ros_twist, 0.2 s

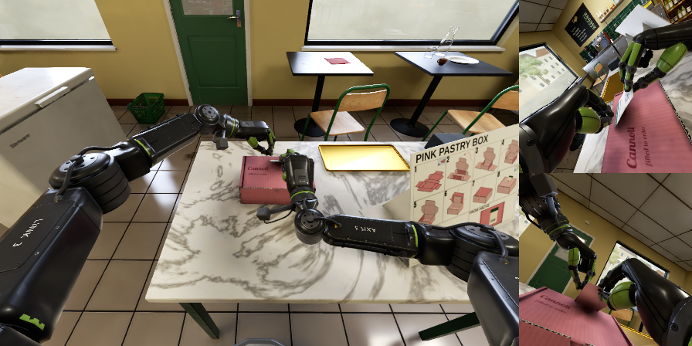R 576 -67 148, 87 16 -46, 48 -5 88, 0, tips 15 40 124, 23 51 125, 6 51 125, -10 43 56, -22 42 51. L 644 -20 132, 12 -40 -91, -26 87 -42, 0, tips 15 -44 124, 24 -52 126, 6 -52 125, -10 -41 61, -21 -40 55. Base. Camera 106 1 548, 72 1 -69, 1 -100 0

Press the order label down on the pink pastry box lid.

right_twist: {linear: {x: -0.043, y: -0.001, z: -0.076}, angular: {x: 0.00, y: 0.00, z: 0.00}}
right_gripper: {position: 0.000}
right_thumb: {thumb_x: 0.000, thumb_y: 0.000, thumb_z: 0.000}
right_index: {index_x: 0.000, index_y: 0.000, index_z: 0.000}
right_middle: {middle_x: 0.000, middle_y: 0.000, middle_z: 0.000}
right_ring: {ring_x: 0.000, ring_y: 0.000, ring_z: 0.000}
right_little: {little_x: 0.000, little_y: 0.000, little_z: 0.000}
left_twist: {linear: {x: -0.007, y: -0.070, z: -0.010}, angular: {x: 0.00, y: 0.00, z: 0.00}}
left_gripper: {position: 0.000}
left_thumb: {thumb_x: 0.000, thumb_y: 0.000, thumb_z: 0.000}
left_index: {index_x: 0.000, index_y: 0.000, index_z: 0.000}
left_middle: {middle_x: 0.000, middle_y: 0.000, middle_z: 0.000}
left_ring: {ring_x: 0.000, ring_y: 0.000, ring_z: 0.000}
left_little: {little_x: 0.000, little_y: 0.000, little_z: 0.000}
cmd_vel: {linear: {x: 0.000, y: 0.000}, angular: {z: 0.00}}
